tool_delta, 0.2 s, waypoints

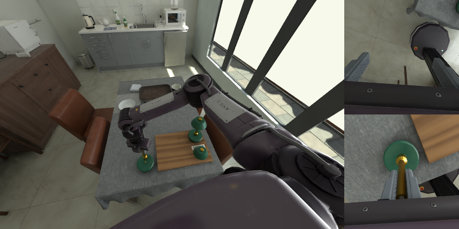R -167 633 277, 0 100 0, 98 0 -19, 13. L -475 230 -44, 0 100 0, 90 0 43, 110. Base. Head -26 49. Camera 807, 0 75 66, 100 0 0

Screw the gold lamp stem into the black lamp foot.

R497497503500500498487 L500501500500500500500 B500500500
